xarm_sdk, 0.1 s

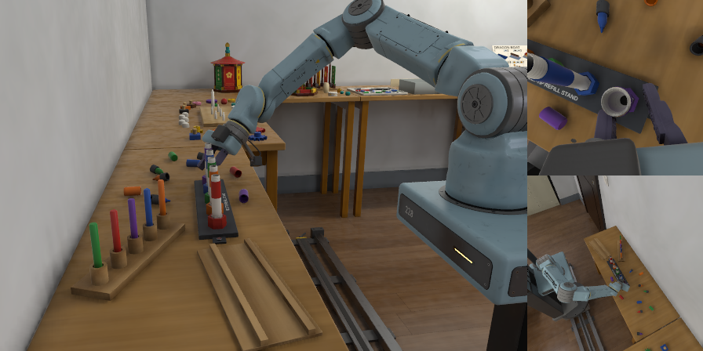R 547 -327 53, 60 38 -70, 53 -85 0, 31. Base. Camera 589 703 361, -15 -94 -30, -99 16 0
arm.set_servo_cartesian([547.1, -327.4, 53.5, -179.7, -45.3, 31.7])
arm.set_gripper_position(364)
base.move(0.0, 0.0, 0.0)

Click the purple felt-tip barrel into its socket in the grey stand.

arm.set_servo_cartesian([538.9, -329.8, 61.5, -179.7, -45.3, 31.6])
base.move(0.1, 0.0, 0.0)
